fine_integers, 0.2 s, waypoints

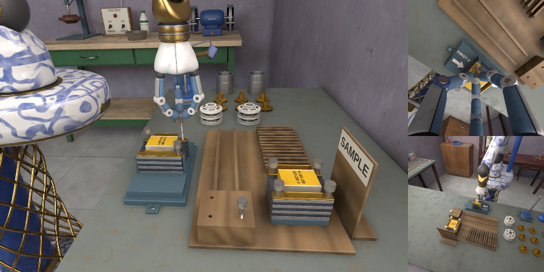R 437 -51 133, -1 1 -100, 20 -98 -1, 11, tips 0 -14 145, 12 7 145, -11 6 145. Base. Camera 541 -579 355, -9 88 -47, 100 8 -3
43674,-5066,13285,-31170,-3093,115,1098,0,-1389,14546,1187,690,14472,-1111,646,14511,0,0,0

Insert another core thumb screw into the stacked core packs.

43666,-5193,12963,-30557,-6729,16,0,0,-989,14346,587,490,14272,-511,346,14211,-6,-13,0
